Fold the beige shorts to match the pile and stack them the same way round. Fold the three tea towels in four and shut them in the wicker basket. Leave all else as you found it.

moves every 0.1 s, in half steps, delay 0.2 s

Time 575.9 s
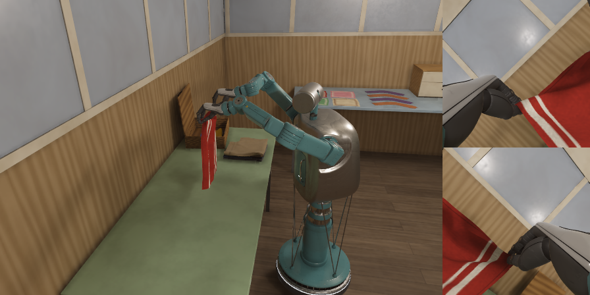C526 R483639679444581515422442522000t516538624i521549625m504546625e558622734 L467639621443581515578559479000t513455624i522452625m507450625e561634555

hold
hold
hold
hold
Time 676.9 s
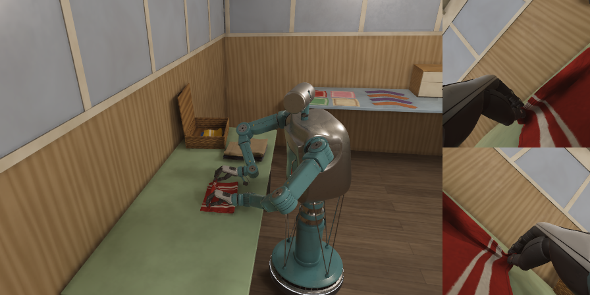C526 R481750669427567511433426509000t515539624i522552626m505548624e528698723 L471750607427567513566574488000t515463624i521450625m504452626e555703542

R496496500499500503500t501482501i499514499m500515501 L496496500t500516502i499483500m500483500
R496494500t500492500i500505499m500506500 L496494500t500507501i500493499m500492500
R496494502t500498500i500499499 L496496502i500500499m500499499
R496494502m500499500 L496496502t500499500m500502500
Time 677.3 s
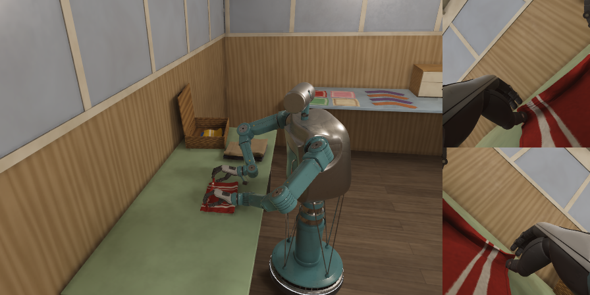C526 R480749670426567511434426510025t515528624i521569626m504566625e529699725 L470749608427567513566574488024t515472624i521433626m504434626e555702542

R496496502i500498500 L496496500
R497496499
Rt500501500
R500500500 L500500500
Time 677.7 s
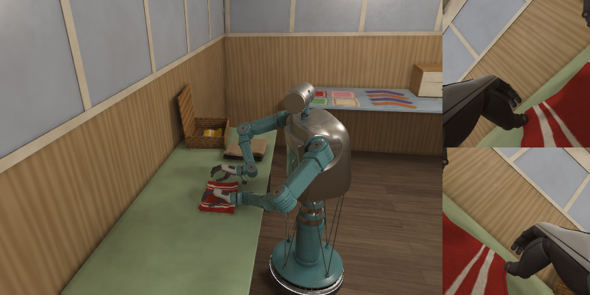C526 R479748670426566511434425510027t515526624i521568625m504568625e529699726 L470748608427567513566574488027t515474625i521433625m504432625e554702542

hold
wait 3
Re513522514
Re528546526
R500500500e536558529
